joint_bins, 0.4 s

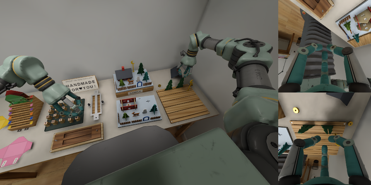R joints 90 56 -107 57 -109 95 -85, 525 -532 153, -8 2 -100, -56 -83 3, 25, tips 0 -21 147, 17 10 146, -18 10 147. L joints 77 45 -75 102 -102 114 -2, 399 157 244, -43 -36 -83, 86 -44 -25, 14, tips 0 15 147, 13 -7 146, -13 -7 147. Torso joints 456. Base. Head -20 52. Camera 98 -27 670, 58 -21 -79, -34 -94 0

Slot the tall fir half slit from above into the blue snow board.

121 124 130 116 132 123 124 45 128 128 128 128 128 128 128 128 128 128 128 128 128 128 128 128 26 128 128 128 128 128 128 128 128 128 128 128 128 128 128 128
